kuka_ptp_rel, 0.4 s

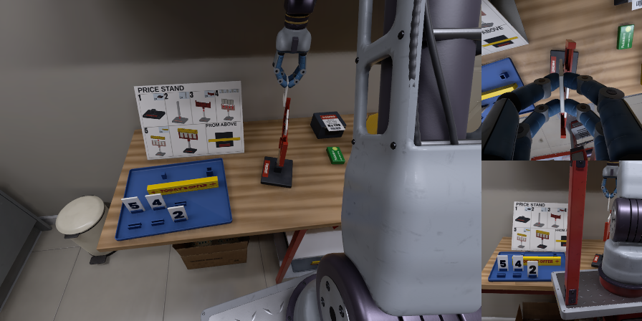R joints 15 32 85 -1 63 98, 796 -158 1168, -1 -1 -100, -38 -93 1, 0, tips 18 -7 146, 18 7 146, -18 7 146, -18 -7 146. Torso joints 534. Base. Head -17 47. Camera 213 167 1505, 65 -19 -73, -29 -96 0

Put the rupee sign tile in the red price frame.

PTP_REL {A1 1.30, A2 1.58, A3 -1.72, A4 0.24, A5 0.25, A6 1.99}
